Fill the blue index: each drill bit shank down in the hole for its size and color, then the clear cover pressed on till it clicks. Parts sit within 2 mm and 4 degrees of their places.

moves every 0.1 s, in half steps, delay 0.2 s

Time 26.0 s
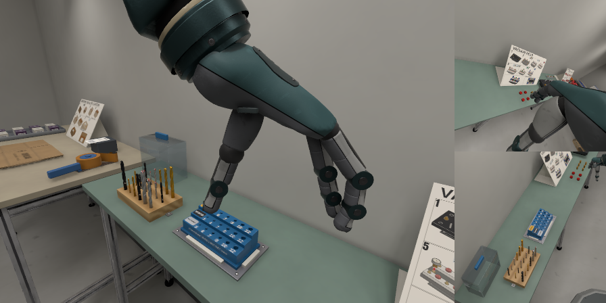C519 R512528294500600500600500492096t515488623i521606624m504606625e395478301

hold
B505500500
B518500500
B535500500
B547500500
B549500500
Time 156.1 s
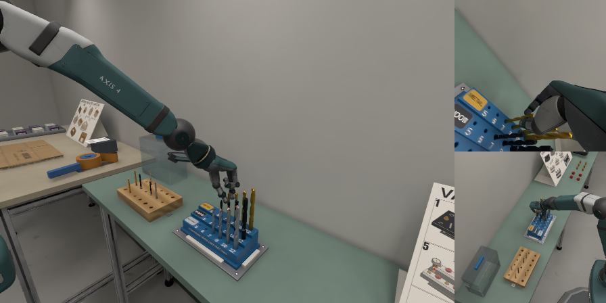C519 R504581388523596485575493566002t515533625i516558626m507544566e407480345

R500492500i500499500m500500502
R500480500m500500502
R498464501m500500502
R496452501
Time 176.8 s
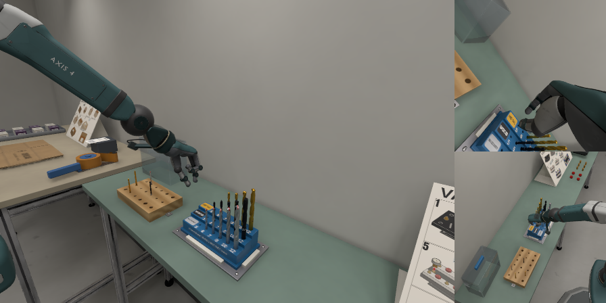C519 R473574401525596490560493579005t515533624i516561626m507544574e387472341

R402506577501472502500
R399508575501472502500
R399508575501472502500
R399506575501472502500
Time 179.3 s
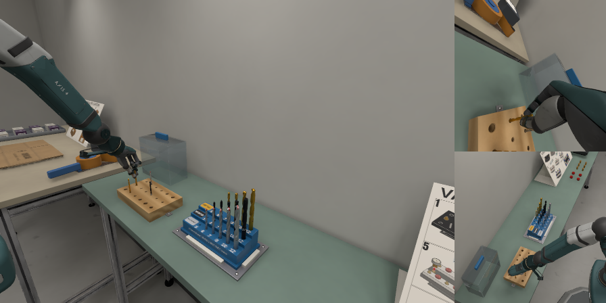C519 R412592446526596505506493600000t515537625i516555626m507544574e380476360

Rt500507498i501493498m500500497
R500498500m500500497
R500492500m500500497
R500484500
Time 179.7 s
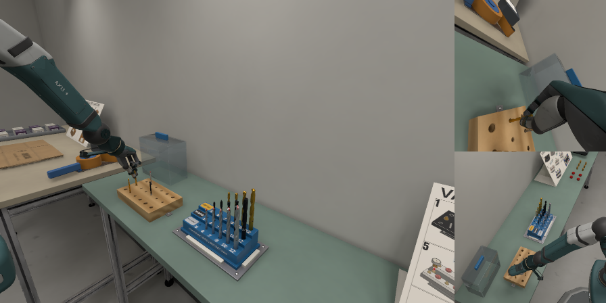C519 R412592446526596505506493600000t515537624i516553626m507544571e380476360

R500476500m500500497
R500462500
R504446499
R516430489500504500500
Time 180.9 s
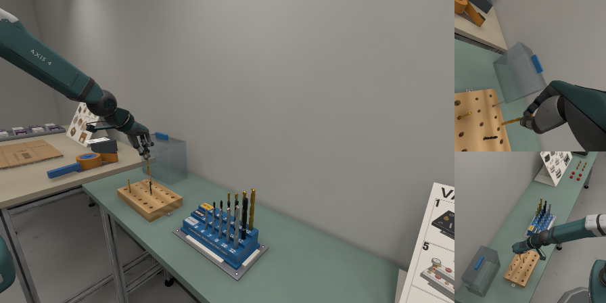C519 R433567433527596500525493597000t515537624i516553626m507544567e376470341

R607492431499526498500
R607492431499526498500
R607492431499526498500
R607494431498526501500
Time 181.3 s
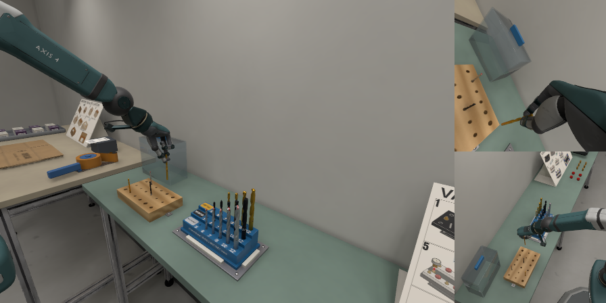C519 R456565419526596495545493589000t515537624i516553626m507544567e380471340

R607496431498524501500
R607500431499524498500
R607506431499522498500
R598520436499520498500
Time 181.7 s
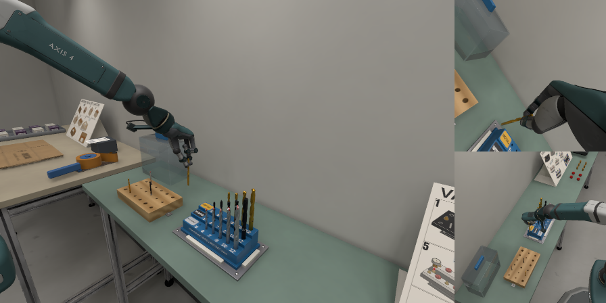C519 R474564408524597490558494581000t515537624i516553626m507544567e386472341

R586534444499518498500
R560546457499512498500t502507498
R536550473499506498500
R517542487
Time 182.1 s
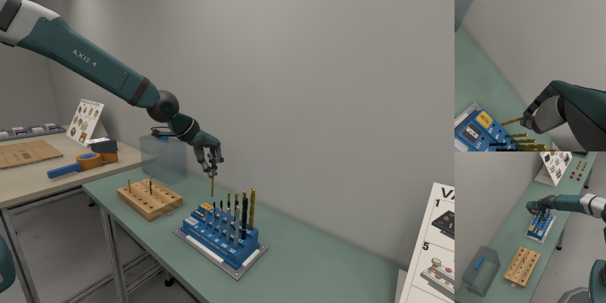C519 R495568395523596487571493571000t515537624i516553626m507544567e398476343

R507530494
hold
hold
hold
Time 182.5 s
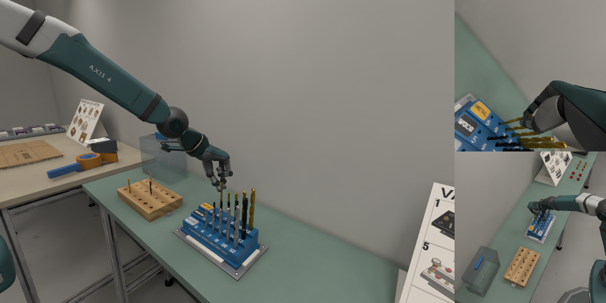C519 R498576392523596486572493569000t516537624i516553626m507544567e402478344

R499506502
R499510504
R501510504
R504506501
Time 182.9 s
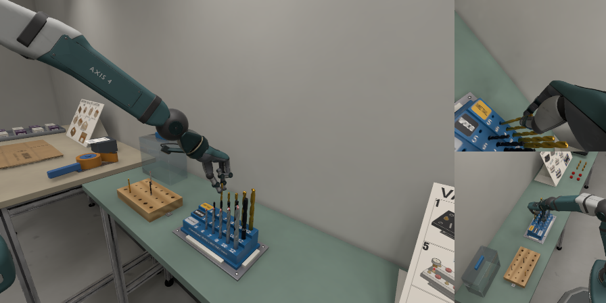C519 R498577392523596486571493570000t516537624i516553626m507544567e403478345

R506506500
R506508500
hold
hold
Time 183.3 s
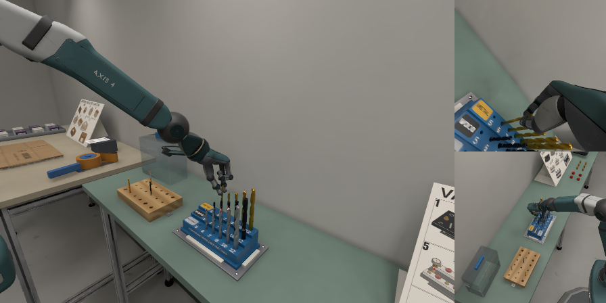C519 R499578393523596486571493570000t516537624i516553626m507544567e404479345

hold
R497508497
R494516495
R494522495500502500500
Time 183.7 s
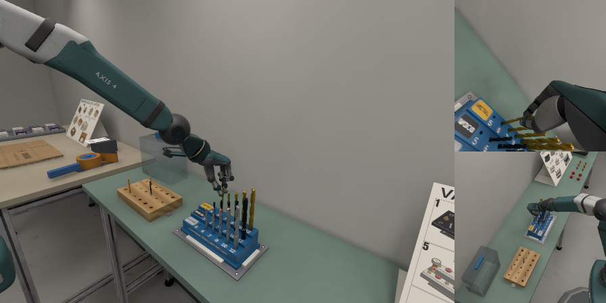C519 R499579393523596486572493570000t516537624i516553626m507544567e404479345

R497522497
R498520499
R500516500500500500500
R500508500
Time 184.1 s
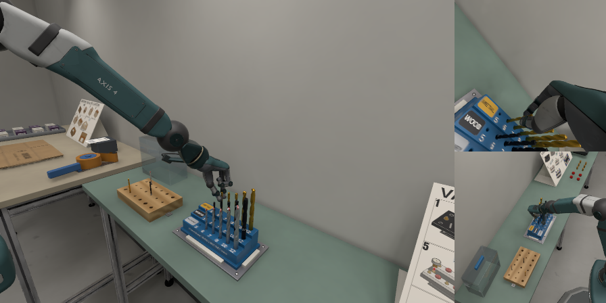C519 R498583392523596486572493569000t516537624i516553626m507544567e405480346

hold
hold
hold
Rt500503499i501497499
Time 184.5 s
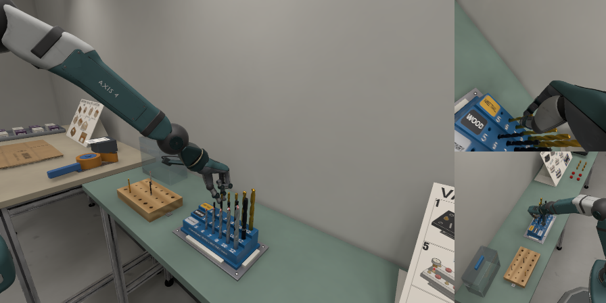C519 R498585392523596486572493569000t516537624i516553626m507544567e406480346

Rt500499500i500501500
Rt500498500i500502500
Rt500496500i499504500
Rt500494500i499508500m500500502
R500500500t500496500i499506499m500500505
Rt500501500m500500505
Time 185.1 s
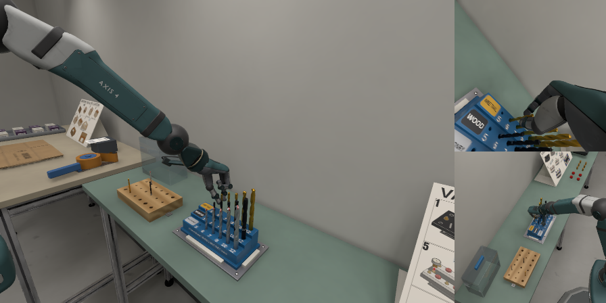C519 R498585392523596486572493569001t515534624i516556626m507544567e406480346

Rt500502500i500501500m500499504
R500494500m500500502
R500482500i500499500m500500502
R498466501
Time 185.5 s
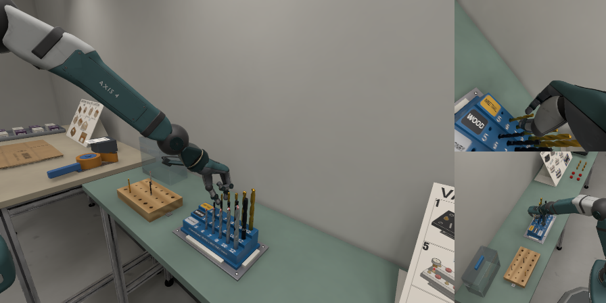C519 R498585392523596486572493569005t515533625i515561625m507544572e406480346

R496452501
R485450513500496500500
R463460530500492500500
R441476546500486500500
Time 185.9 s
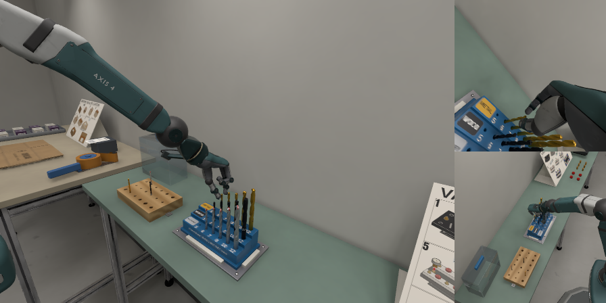C519 R498577392523596486572493569004t515533624i516560625m507544574e401478344

R422488560500482500500
R414498569500480500500
R412504571501478502500
R411508572501478502500
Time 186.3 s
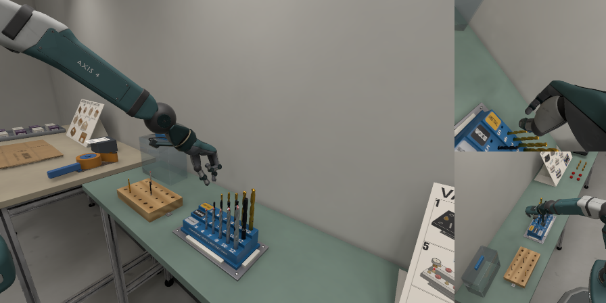C519 R485573402525596489564492577004t515533624i516560625m507544574e393474344

R409510572500476500500
R409512572500476500500
R409512572501476502500
R409510572501476502500
